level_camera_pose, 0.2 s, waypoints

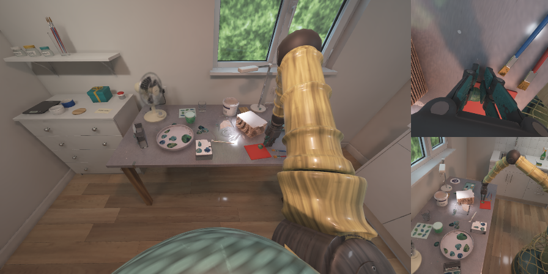R 455 709 715, 0 100 0, 17 0 -99, 14. Base. Head -24 42. Camera 1489, 0 67 74, 100 0 0
R614677429500600500517500401014 B500500500 E500500

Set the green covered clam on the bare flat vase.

R606678427500600500517500401014
